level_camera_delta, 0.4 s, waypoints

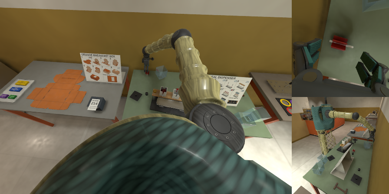R 8 808 931, 1 100 0, -8 0 -100, 100. Base. Head -34 57. Camera 1638, 0 84 54, 100 0 0

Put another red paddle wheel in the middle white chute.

R493569499501499500500 B500500500 E501500
